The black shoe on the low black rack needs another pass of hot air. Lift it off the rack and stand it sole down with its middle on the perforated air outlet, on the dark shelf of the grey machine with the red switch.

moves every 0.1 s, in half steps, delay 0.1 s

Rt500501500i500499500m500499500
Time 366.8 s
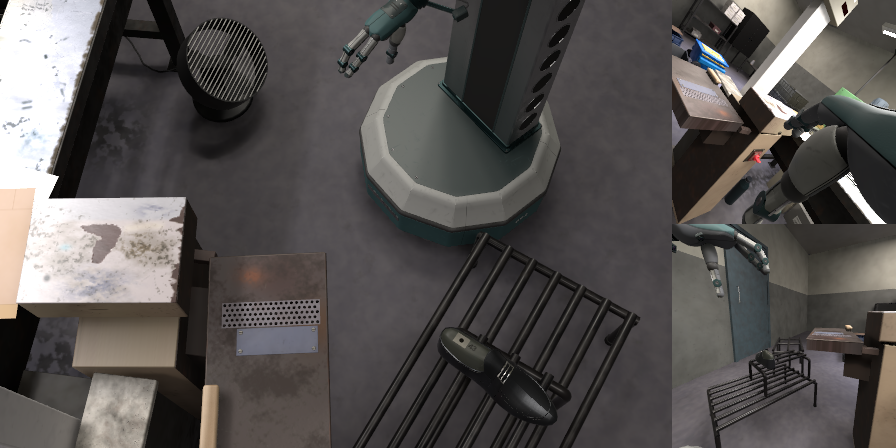C567 R501804460465588468430452447096t515488623i521606624m504606625e489707455

R505500491500496498500t500505501i500495501m500495500
R511500478499492496500t500504501i500494501
R518498459497486494500t500504501m500495500
R527498439496480490500t500506501i500497501m500500501
R534498422498476488500t500510502i500495501m500499500
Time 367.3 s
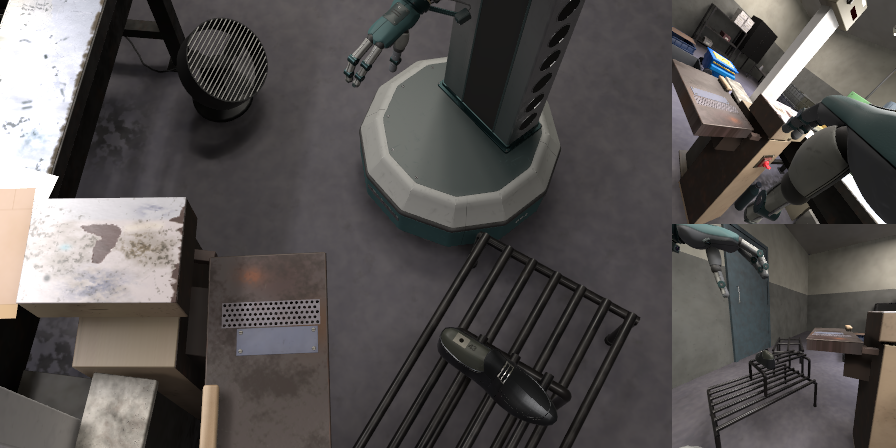C567 R504804453471588464432454443092t515493624i521599625m504601625e493705451

R541498411500474486500t500501500i500501500m500499500
R544498406500474486500i500502499
R546498406500476486500t500495499i500503499m500499500
R544498406500480484500
R544496404501482484500
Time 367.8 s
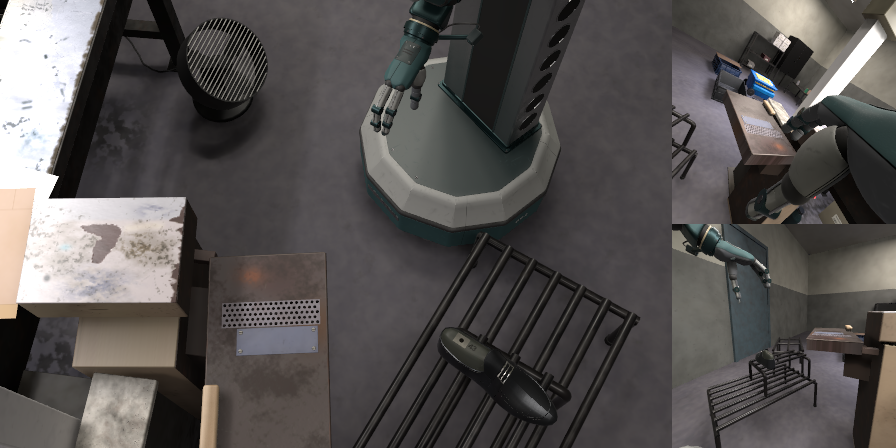C567 R516803429491591459442462428090t515495625i521599625m504600626e510693435

R546496404502482486500
R546498406502484486500
R544498404504488485500
R544496404504488487500
R546496404504490487500
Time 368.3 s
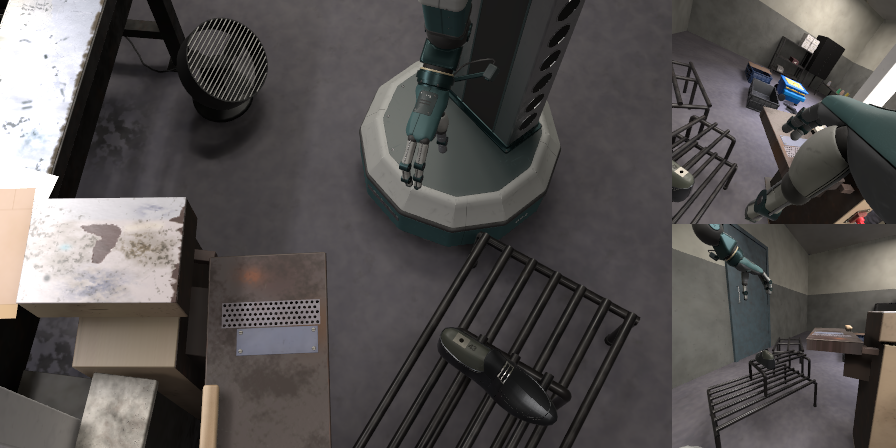C567 R529803401510592462448472419091t515494624i521600625m504600626e530678426

R546498406504492487500
R546498406506494487500
R546498406506494487500
R546498404506496487500
R544500404506496489500
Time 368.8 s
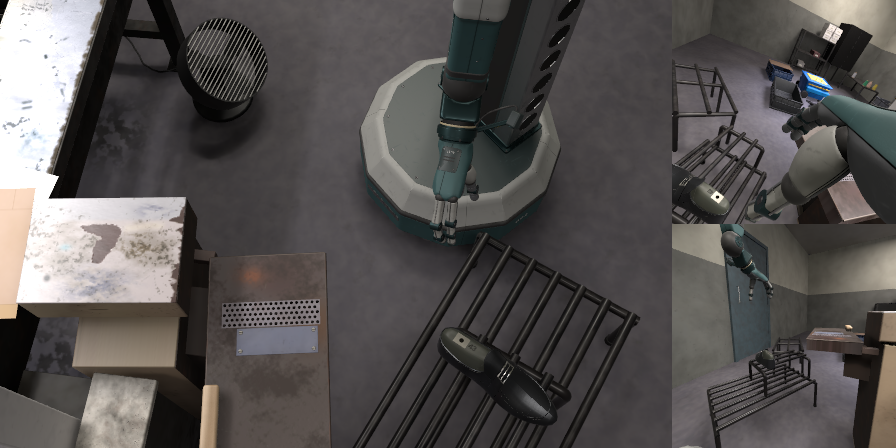C567 R542803375524592468450483415091t515494624i521600625m504600626e541673424

R544500406506498489500
R544500406506498489500
R544500406506500489500
R542500406506500489500
R539502415505500491500
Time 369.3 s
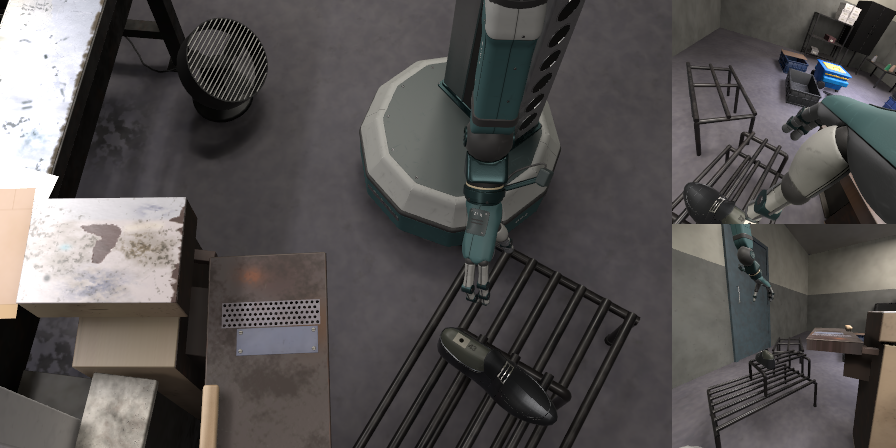C567 R553803352533591474450493414091t515494624i521600625m504600626e548676423

R535502424505502491500
R525504441505502493500
R518504459
R511502478500500498500
R503500491
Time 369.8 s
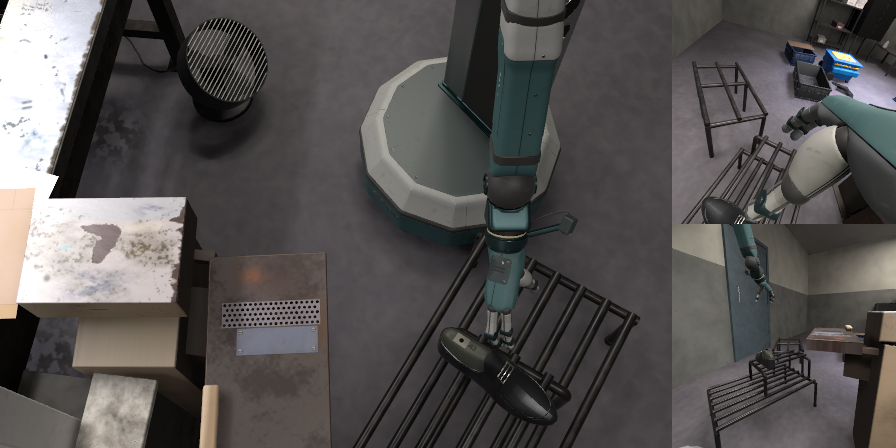C567 R561804335538590477449500414091t515494624i521600625m504600626e553685423

hold
hold
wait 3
R500504502
R500512500e500512500
R500520500e500522500
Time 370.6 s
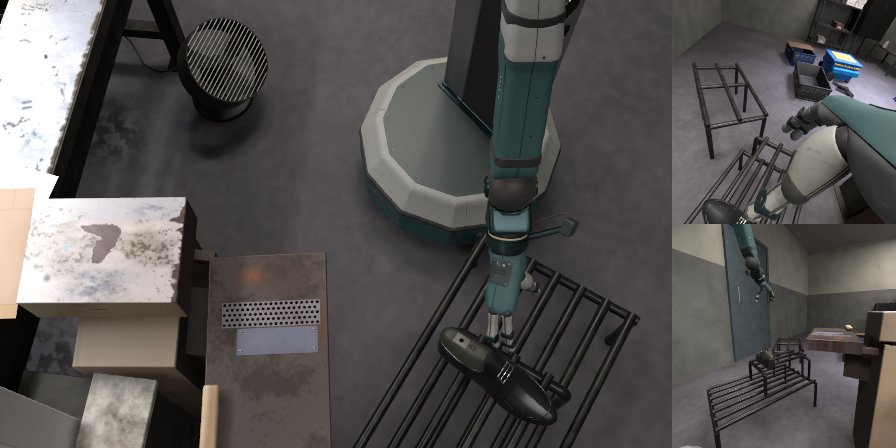C567 R561805335538590477449499414091t515494624i521600625m504600626e553687422

R500530500e500528500
R500536500e500536500
R500544502e500542500
R500548500e500548500
R500550500e500550500
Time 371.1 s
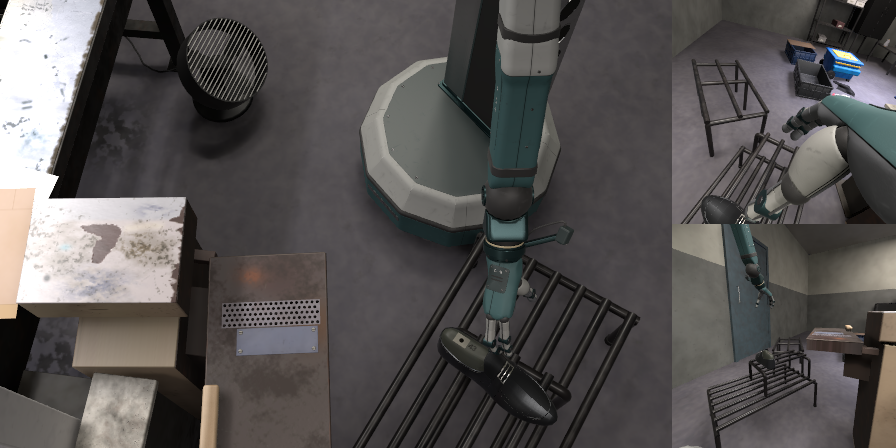C567 R561815335538590477449499414091t515494624i521600625m504600626e553697423

R500546500e500546500
R500542500e500542500
R500540500e500540500
R498540500e500540500
R498538500e500538500
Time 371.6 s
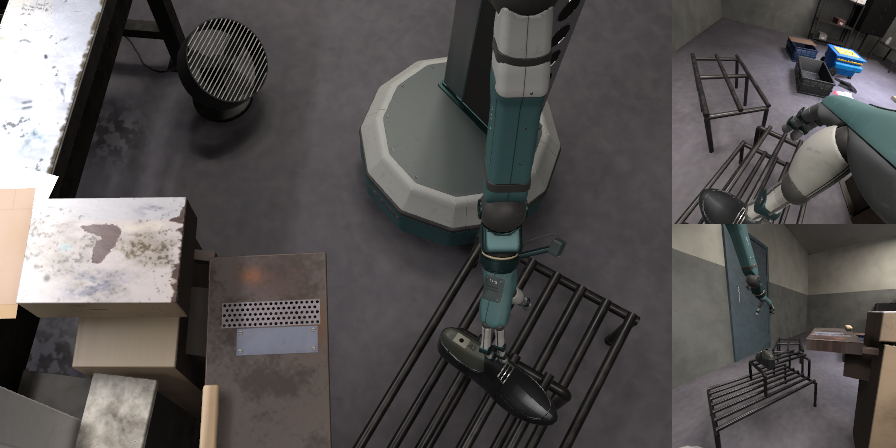C567 R561826335538590477449499414091t515494624i521600625m504600626e553707423

R500538500e500538500
R500536500e500538500
R500534500e500534500
R500534500e500534500
R500534500e500534500
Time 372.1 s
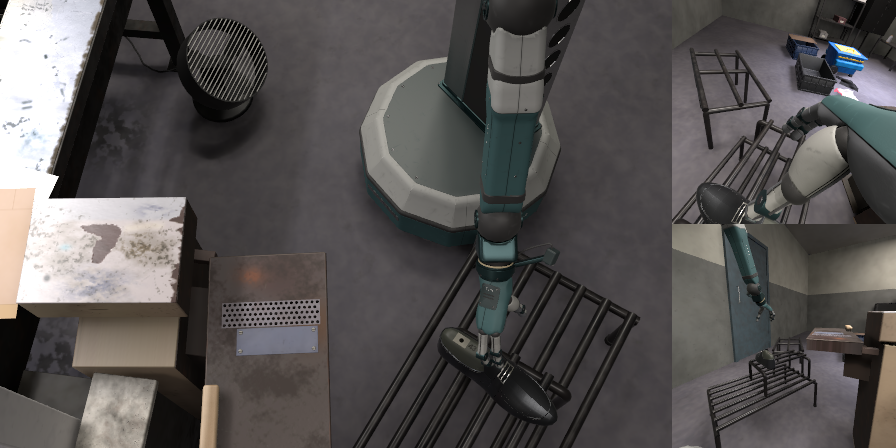C567 R561836335538590477449499414091t515494624i521600625m504600626e553717423

R500534500e500534500
R500532500e500532500
R500532500e500532500
R500534500e500534500
R500534500e500534500
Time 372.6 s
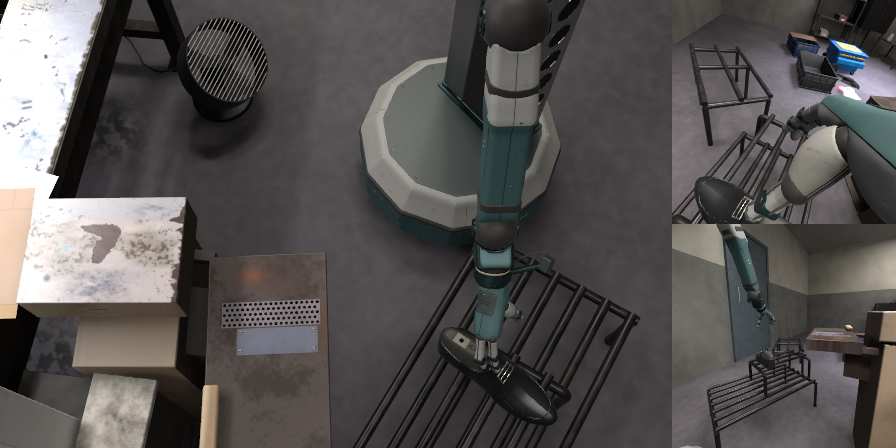C567 R561845335538590477449499414091t515494624i521600625m504600626e553727423

R500534500e500534500
R498532500e500532500
R498534502e500534500
R500532500e500532500
R500530500e502528498
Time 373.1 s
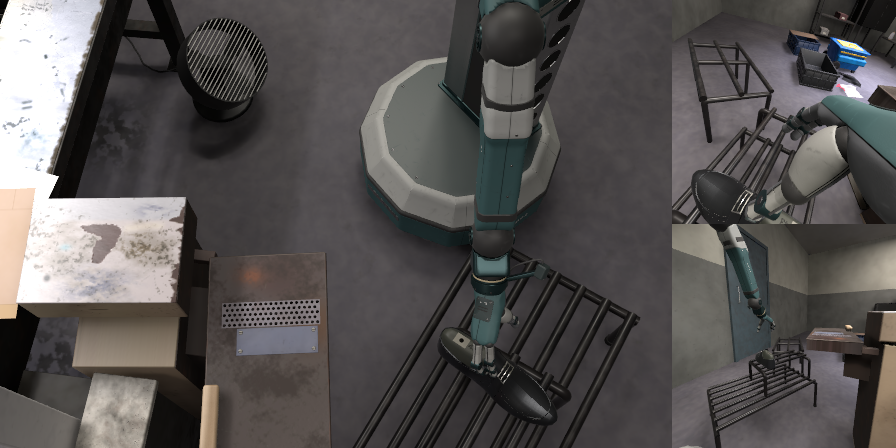C567 R561855335538590477449499414091t515494624i521600625m504600626e553736423

R500532500e500532500
R500536500e500536500
R500538500e500538500
R500538500e500538500
R500538500e500538500
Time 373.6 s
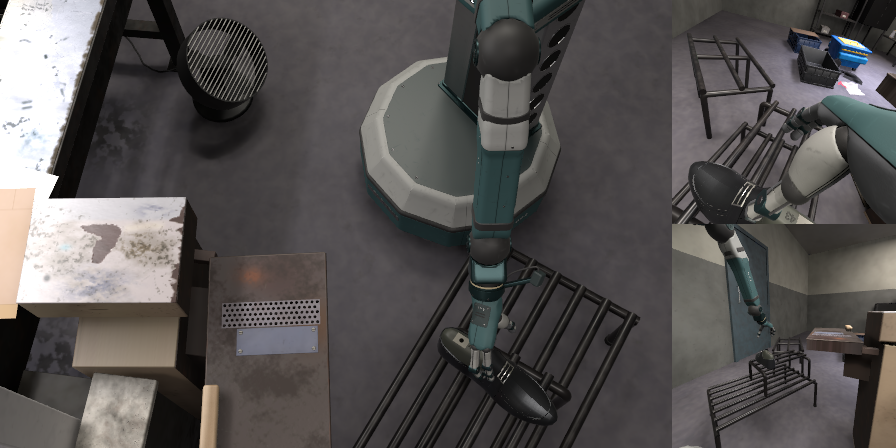C567 R561864335538590477449499414091t515494624i521600625m504600626e553745423

R500536500e500536500
R500536500e500536500
R500536502e500536500
R500532502e500530498
R500528500e500528500
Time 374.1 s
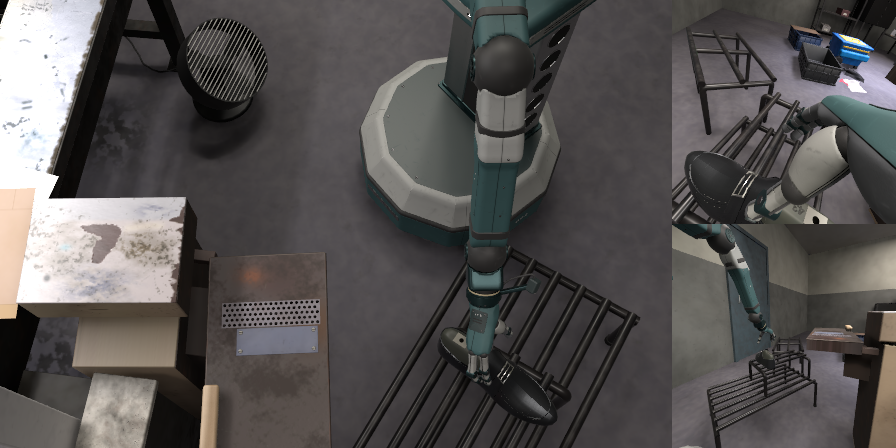C567 R561874335538590477449499414091t515494624i521600625m504600626e553755423

R500522500e500522498
R498514500e500514498
R498506500e500506498
Re500502498
hold
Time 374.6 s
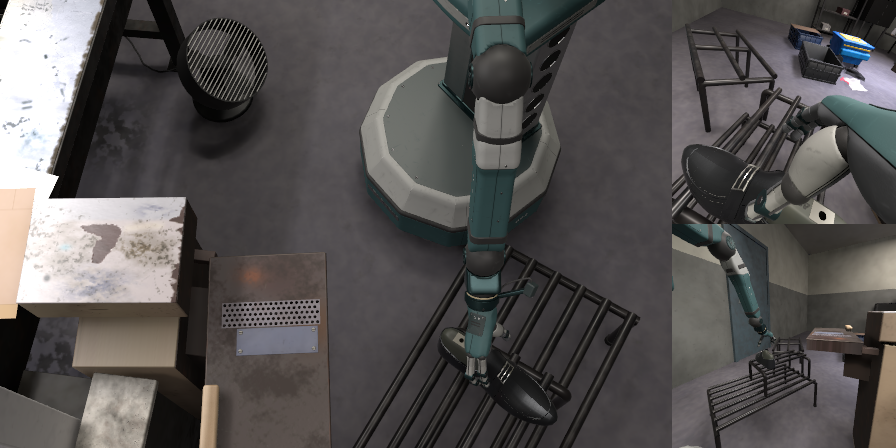C567 R561879335538590477449499414091t515494624i521600625m504600626e553760422

hold
R500516502
R503532506
R503552506
R501568506
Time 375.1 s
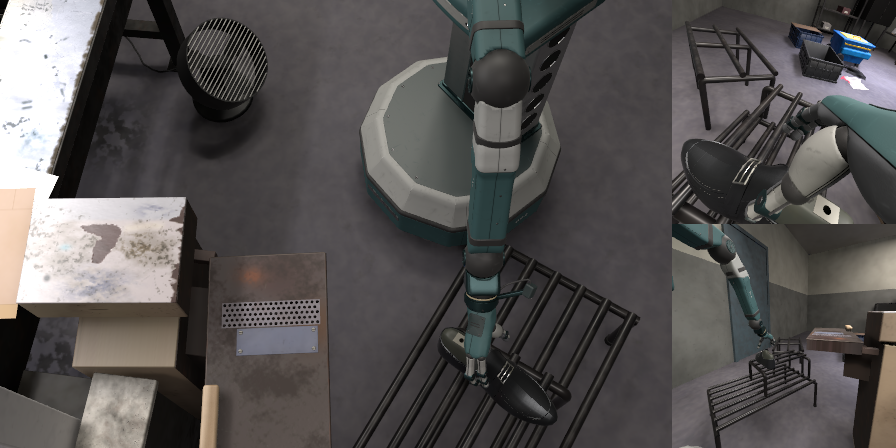C567 R561883336538590477449499414091t515494624i521600625m504600626e553763423

R499572504
R499568504t500503500i500497500m500497500
R498558502t500508501i500494501m500498500
R500548500t500503500i500498500m500497500
R500536500t500510501i500493501m500497500
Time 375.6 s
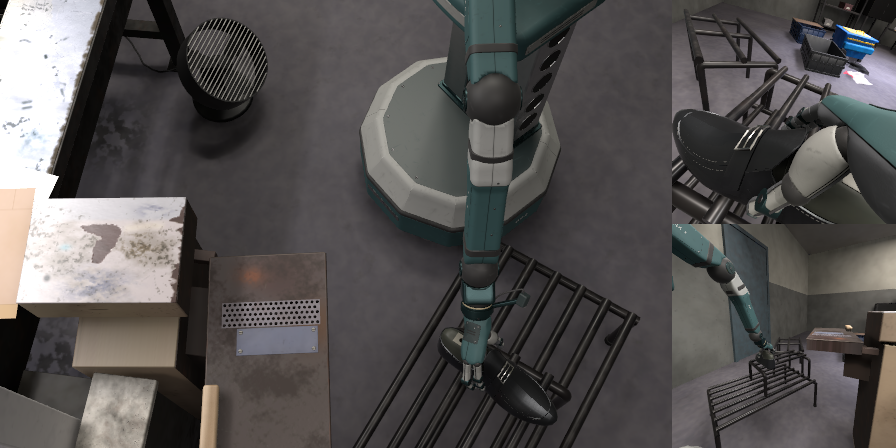C567 R561902336538590477449499414082t515499625i521595626m504598626e553785426

R498526502t500498500i500501500m500499500
R498514502
Rt500495499
hold
Rt500502500i500497500m500496500
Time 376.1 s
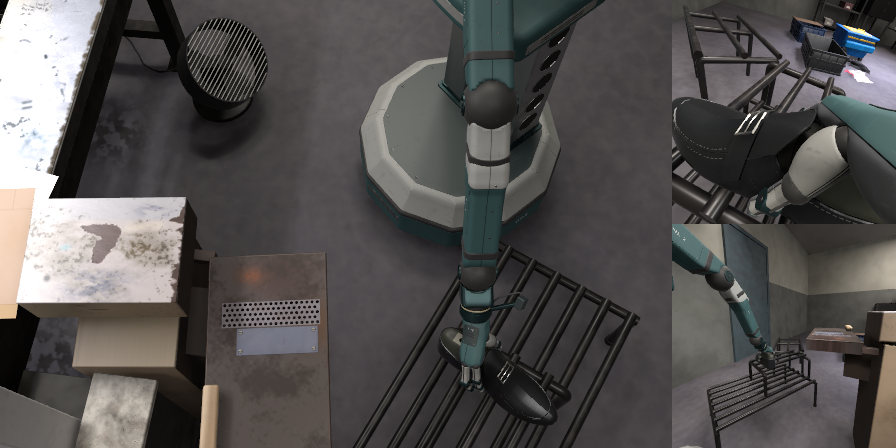C567 R561906337538589477449499414083t515498625i521596626m504596626e553790428

Rt500504500
Rt500504500i500497500m500495500
Rt500504500i500497500m500495500
Rt500503500i500497500m500495500
Rt500504500i500497500m500495500
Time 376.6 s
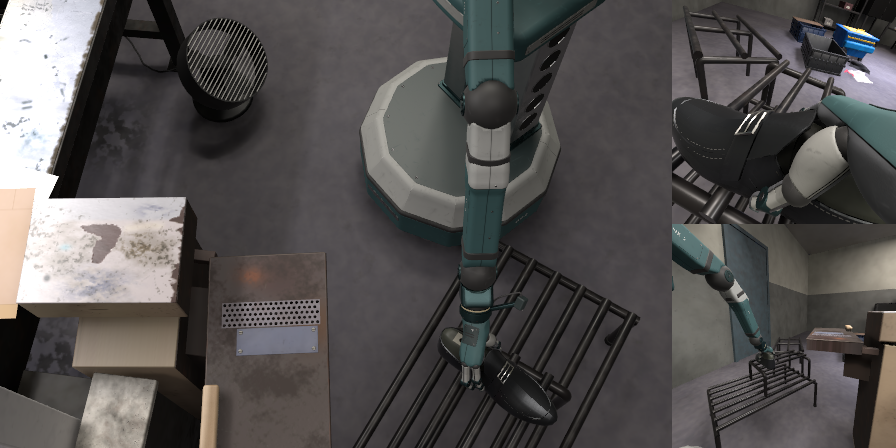C567 R561906337538589477449499414074t515502625i521592626m504590626e553790428

Ri500497500m500495500
Rt500498500i500497500m500499500
Rt500498500i500497500
Ri500497500
R500500500i500497500
Ri500501500
Rt500516500i500491500m500494499
Rt502533497i500481498m500489498
Rt503545492i499472496m500485497
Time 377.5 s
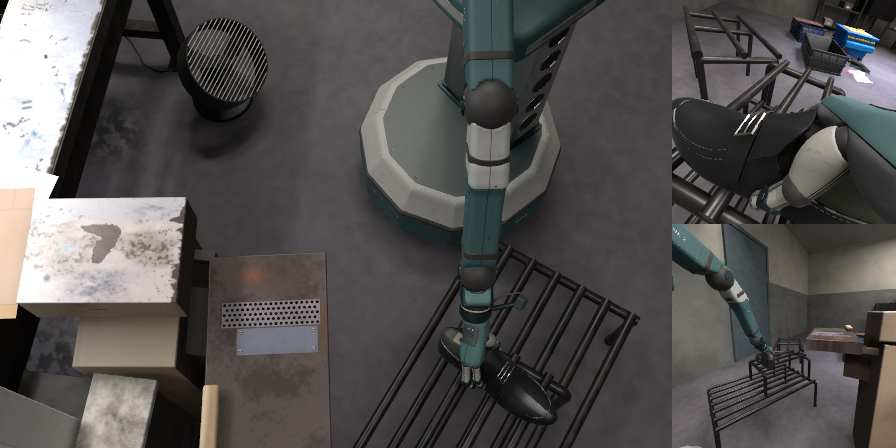C567 R561906337538589477449499414066t515505625i521586626m504586625e553790428

hold
Rt503543490i499471494m500483497
Rt503542490i500470494m500482497
hold
hold
R498492500
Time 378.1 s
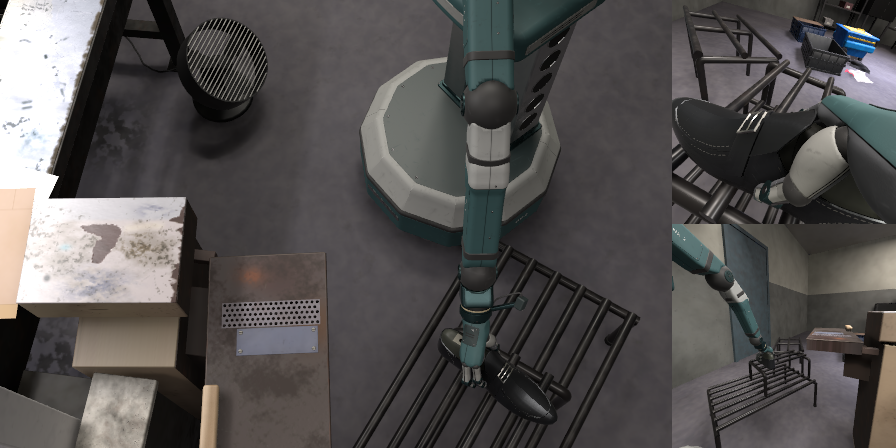C567 R561906337538589477449499414057t515510625i521583626m504583625e553790428

R498484500
R500468498
R500452498
R500434498
R500430500
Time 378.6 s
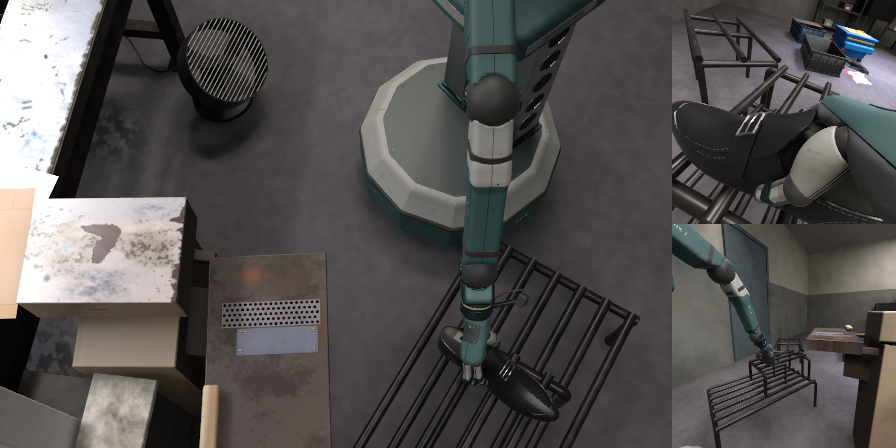C567 R561899337538590477449499414057t514510625i521582626m504582625e553783426

R500438500
R500454500
R502472500
hold
hold
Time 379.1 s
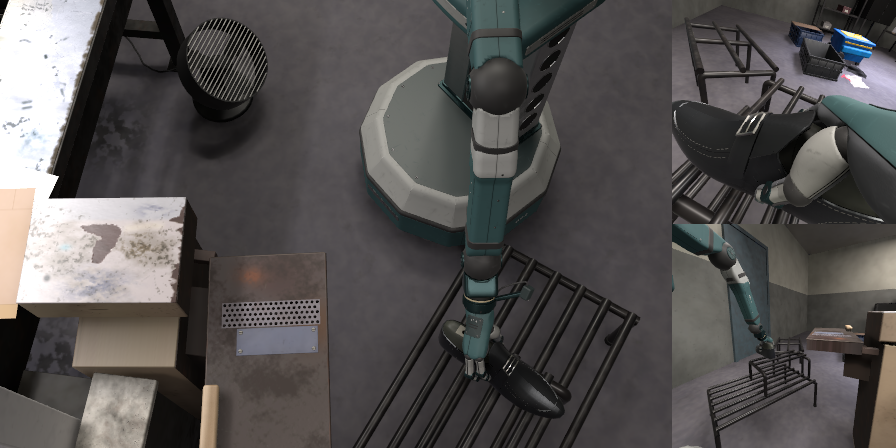C567 R561888337538590477449499414057t514510625i521582626m504582625e553769423

Rt506541490i499473494
R498494500
R490486504500502500500
R481474505500504500500
R467458507500506500500
R457446511500508500500
